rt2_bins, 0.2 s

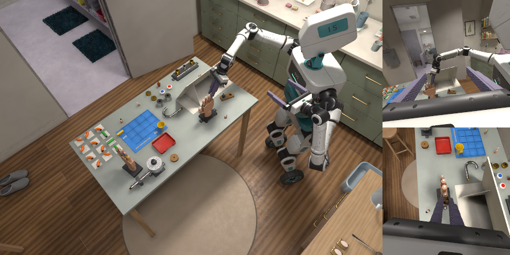R 628 -120 211, 39 12 -91, 29 -96 0, 17. L 327 146 472, 38 -92 -11, -92 -38 -2, 128. Base. Camera 871 992 1526, -4 -56 -83, -98 18 -7

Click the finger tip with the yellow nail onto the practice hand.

0 128 128 126 127 129 128 194 128 128 128 128 128 128 0 128 128 128
